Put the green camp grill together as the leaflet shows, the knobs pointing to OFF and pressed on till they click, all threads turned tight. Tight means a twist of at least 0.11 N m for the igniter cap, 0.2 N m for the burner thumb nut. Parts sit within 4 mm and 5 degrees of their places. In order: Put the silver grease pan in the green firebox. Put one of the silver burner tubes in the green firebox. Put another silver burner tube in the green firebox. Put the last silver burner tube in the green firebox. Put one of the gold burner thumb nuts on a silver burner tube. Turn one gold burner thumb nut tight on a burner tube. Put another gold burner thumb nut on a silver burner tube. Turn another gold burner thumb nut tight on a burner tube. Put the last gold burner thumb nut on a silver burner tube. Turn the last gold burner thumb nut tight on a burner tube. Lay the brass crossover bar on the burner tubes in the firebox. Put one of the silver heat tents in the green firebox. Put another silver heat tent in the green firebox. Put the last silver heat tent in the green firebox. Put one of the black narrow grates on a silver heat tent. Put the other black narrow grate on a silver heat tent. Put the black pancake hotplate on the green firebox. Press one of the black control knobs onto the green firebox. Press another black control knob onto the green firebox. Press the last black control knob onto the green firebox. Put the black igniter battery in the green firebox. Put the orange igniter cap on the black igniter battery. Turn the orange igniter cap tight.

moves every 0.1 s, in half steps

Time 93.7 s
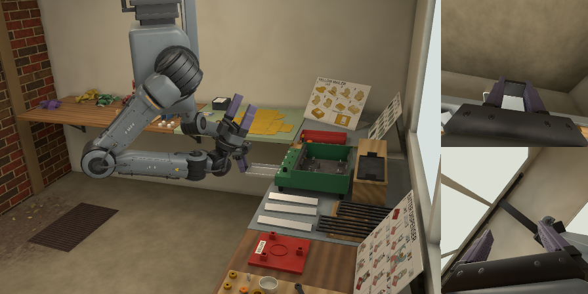C522 R517586547544411510464493593094e408617519 L523732727525597492532500595039e466643661

L544500492500508500500
L545500490498508499500
L550500484
L555500478
L561500476
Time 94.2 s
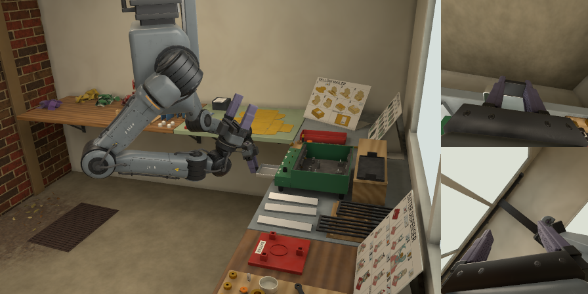C522 R517586547544411510464493593094e408617519 L537732723524597491535500594039e472641665

L564500473
L567500472
L565498471
L565498471
L563500471
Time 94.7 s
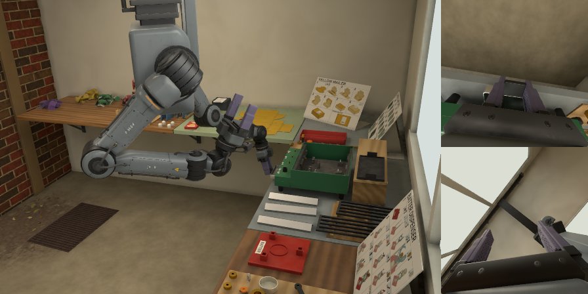C522 R517586548544411510464492593094e408617519 L555732717524597491535500594039e481636668

L554500475
L539500479
L522500486
L511502490
L503502493
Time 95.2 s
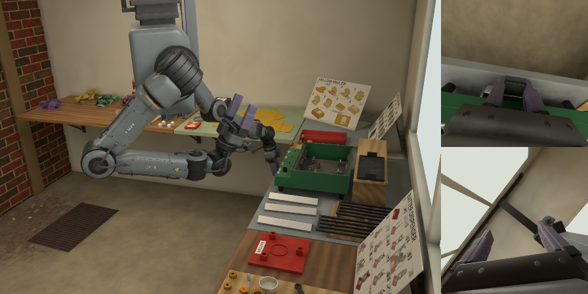C522 R517586548544411510464493593094e408617519 L563732714524597491535500594039e488632671

hold
hold
L502500492
L506500492
L509500491
L509500491
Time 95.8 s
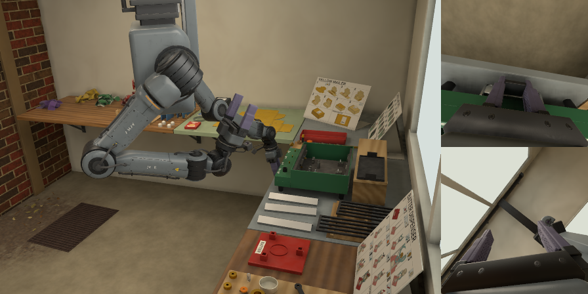C522 R518586548544411510464493593094e408617519 L564732714524597491535500594039e489632671

L507502490
L507502490
L506502492
hold
L503500493
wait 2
L501500498500500500500
